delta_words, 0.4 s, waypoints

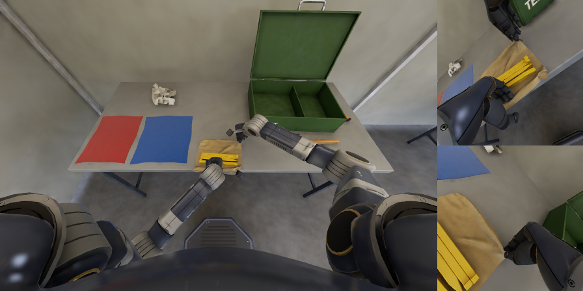R 111 650 456, 3 99 -10, -25 10 96, 0, tips 12 39 125, 18 50 125, 3 48 126, -12 47 122, -28 49 109. L -4 689 285, 0 100 -4, -3 -4 -100, 33, tips 15 -23 124, 21 -71 125, 4 -71 125, -13 -72 122, -28 -74 109. Base. Head 0 57. Camera 704, 0 84 54, 100 0 0

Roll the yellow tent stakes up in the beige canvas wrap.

R right 0t506530487i501484493m502492496r500501500l500500500 L near 7 tipaway 0 open 1t500500500i500499501m500499500r500500500l500500500 B500500500 E501500
